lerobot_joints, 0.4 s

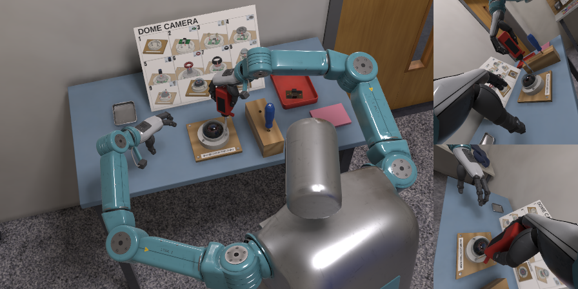R joints 120 23 -88 86 84 -70 40, 592 -33 221, -1 1 -100, 89 45 -1, 36, tips 17 21 124, 23 72 125, 6 72 125. L joints 84 44 -55 76 112 -64 -46, 623 178 152, 14 -35 -93, -34 86 -38, 90, tips 15 6 124, 24 -99 126, 7 -99 125. Torso joints 224. Base. Camera -343 524 1487, 51 -28 -81, -53 -85 -4
{"right_j1.pos": 119.5, "right_j2.pos": 22.9, "right_j3.pos": -88.0, "right_j4.pos": 86.0, "right_j5.pos": 83.9, "right_j6.pos": -70.4, "right_j7.pos": 40.1, "right_grip.pos": 38, "right_thumb_x.pos": 16.6, "right_thumb_y.pos": 21.4, "right_thumb_z.pos": 124.3, "right_index_x.pos": 23.2, "right_index_y.pos": 72.4, "right_index_z.pos": 125.2, "right_middle_x.pos": 6.1, "right_middle_y.pos": 72.5, "right_middle_z.pos": 125.0, "left_j1.pos": 84.1, "left_j2.pos": 43.8, "left_j3.pos": -55.4, "left_j4.pos": 76.0, "left_j5.pos": 112.3, "left_j6.pos": -63.6, "left_j7.pos": -46.1, "left_grip.pos": 94, "left_thumb_x.pos": 15.1, "left_thumb_y.pos": 6.0, "left_thumb_z.pos": 124.3, "left_index_x.pos": 23.9, "left_index_y.pos": -99.2, "left_index_z.pos": 125.8, "left_middle_x.pos": 6.7, "left_middle_y.pos": -99.4, "left_middle_z.pos": 125.3, "t1.pos": 223.7, "forward.pos": 0.0, "left.pos": 0.0, "turn_left.pos": 0.0}

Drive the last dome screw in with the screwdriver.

{"right_j1.pos": 118.9, "right_j2.pos": 23.1, "right_j3.pos": -88.3, "right_j4.pos": 86.4, "right_j5.pos": 83.2, "right_j6.pos": -70.1, "right_j7.pos": 40.5, "right_grip.pos": 22, "right_thumb_x.pos": 18.3, "right_thumb_y.pos": 50.1, "right_thumb_z.pos": 115.4, "right_index_x.pos": 22.1, "right_index_y.pos": 59.2, "right_index_z.pos": 122.1, "right_middle_x.pos": 5.8, "right_middle_y.pos": 59.5, "right_middle_z.pos": 120.2, "left_j1.pos": 84.1, "left_j2.pos": 43.8, "left_j3.pos": -55.4, "left_j4.pos": 76.1, "left_j5.pos": 112.2, "left_j6.pos": -63.5, "left_j7.pos": -46.1, "left_grip.pos": 94, "left_thumb_x.pos": 15.2, "left_thumb_y.pos": 6.1, "left_thumb_z.pos": 124.3, "left_index_x.pos": 24.2, "left_index_y.pos": -99.9, "left_index_z.pos": 125.7, "left_middle_x.pos": 6.6, "left_middle_y.pos": -99.5, "left_middle_z.pos": 125.3, "t1.pos": 223.8, "forward.pos": -0.1, "left.pos": -0.1, "turn_left.pos": 0.0}
